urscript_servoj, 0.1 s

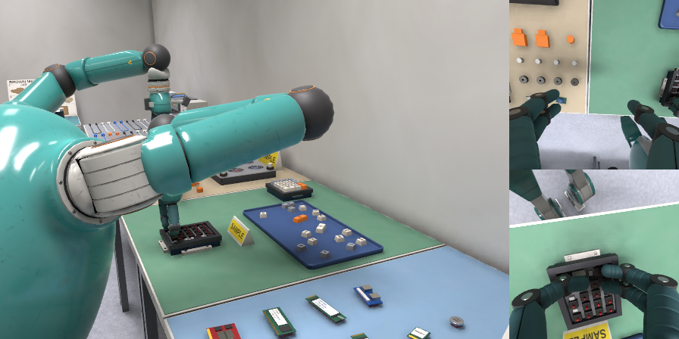R joints 125 55 -81 142 89 -75 56, 311 -40 32, 8 13 -99, 49 86 15, 14, tips 0 -14 124, 12 17 131, -12 17 130. L joints 129 75 -73 108 -69 99 -49, 472 186 172, 1 0 -100, -41 -91 0, 97, tips 0 58 145, 12 -57 146, -12 -57 147. Torso joints 343. Base. Camera -238 -799 417, 71 65 -26, 67 -74 -3
servoj([2.1732, 0.9515, -1.4129, 2.4865, 1.5528, -1.3127, 0.9817]) # right
rq_move(226) # right
set_thumb([0.000, -0.014, 0.124]) # right
set_index([0.012, 0.017, 0.131]) # right
set_middle([-0.012, 0.017, 0.130]) # right
servoj([2.2597, 1.3057, -1.2750, 1.8936, -1.2026, 1.7214, -0.8600]) # left
rq_move(58) # left
set_thumb([0.000, 0.058, 0.145]) # left
set_index([0.012, -0.057, 0.146]) # left
set_middle([-0.012, -0.057, 0.147]) # left
set_torso([0.343])
set_base([0.000, 0.000, 0.0000])

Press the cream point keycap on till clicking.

servoj([2.1536, 0.9469, -1.4311, 2.4857, 1.5186, -1.3055, 0.9835]) # right
rq_move(214) # right
set_thumb([0.000, -0.020, 0.131]) # right
set_middle([-0.012, 0.016, 0.130]) # right
servoj([2.2599, 1.3038, -1.2753, 1.8893, -1.2031, 1.7225, -0.8624]) # left
rq_move(57) # left
set_thumb([0.000, 0.058, 0.146]) # left
